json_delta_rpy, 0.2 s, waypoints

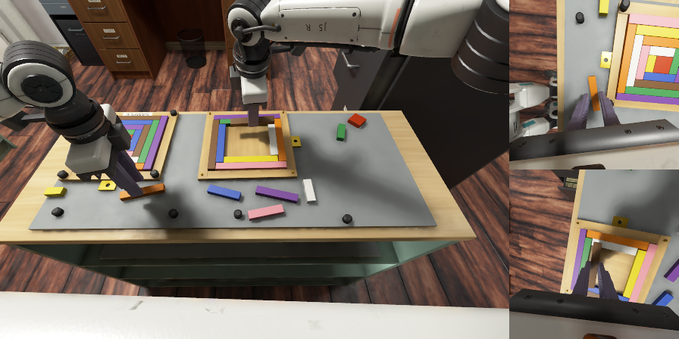R 580 20 74, 23 1 -97, -97 -12 -23, 18. L 383 271 52, 0 0 -100, 96 27 0, 26. Base. Head 2 55. Camera 142 2 462, 58 2 -82, 3 -100 0

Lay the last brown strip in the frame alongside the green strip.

{"right": {"position": {"x": 11.2, "y": 15.3, "z": -13.1}, "rotation": {"roll": 1.1, "pitch": -1.4, "yaw": -3.5}, "grip": 0.00}, "left": {"position": {"x": -0.2, "y": 0.0, "z": -0.1}, "rotation": {"roll": 0.0, "pitch": 0.0, "yaw": -0.1}}}
